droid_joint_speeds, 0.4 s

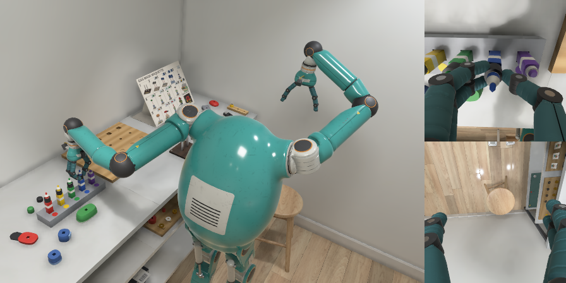R joints 115 51 -52 99 119 -115 -6, 361 -90 1233, 0 0 -100, 0 100 0, 126, tips 0 -75 146, 12 74 147, -12 74 147. L joints -63 17 78 97 -105 99 -78, -277 594 896, -2 -4 -100, 100 -2 -2, 14, tips 0 16 145, 12 -15 146, -12 -16 146. Torso joints 475. Base. Camera -1047 -434 1896, 74 39 -55, 52 -85 9

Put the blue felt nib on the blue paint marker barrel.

[0.01, 0.00, 0.00, 0.00, 0.00, 0.00, 0.00, 0.00, 0.000, 0.000, 0.000, 0.000, 0.000, 0.000, 0.000, 0.000, 0.000, -0.05, -0.07, -0.03, 0.12, -0.02, -0.11, -2.11, 1.00, 0.000, 0.000, 0.000, 0.000, 0.000, 0.000, 0.000, 0.000, 0.000, -0.001, 0.000, 0.000, 0.000]
